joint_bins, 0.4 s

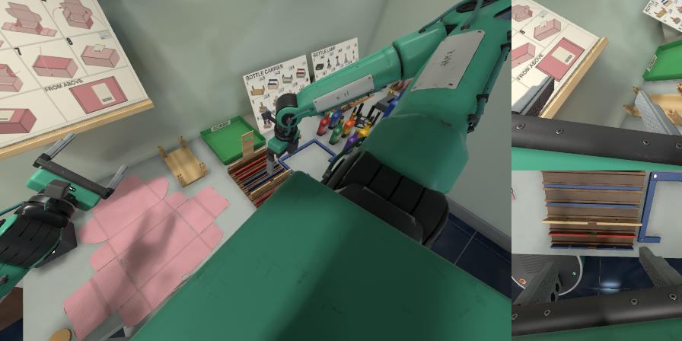R joints 4 107 -33 131 -95 58 -143, 343 -463 910, 0 0 -100, 0 -100 0, 110. L joints 60 36 -73 117 5 -25 8, 602 -47 1089, 60 -80 -5, -49 -33 -81, 110. Torso joints 651. Base. Head -48 51. Camera 104 -58 1436, 41 -47 -78, -75 -66 0

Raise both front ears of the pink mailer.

128 128 128 128 128 128 128 255 112 145 135 145 199 41 213 255 128 128 128 128 128 128
